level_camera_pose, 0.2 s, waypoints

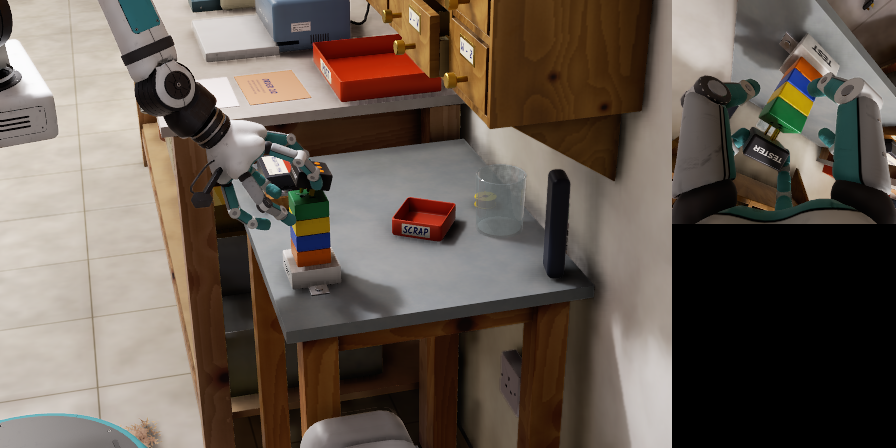R -94 727 1537, 65 75 13, -1 -16 99, 97, tips 0 -56 147, 53 -17 147, 33 46 147, -33 45 147, -53 -17 146. Base. Camera 872, -1 45 89, 100 3 0
R476682634565575513499484599097t500500500i500500500m500500500r500500500l500500500 B500500500

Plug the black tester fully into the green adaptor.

R476682634566574513499484599094t500499500r500495499l502504500
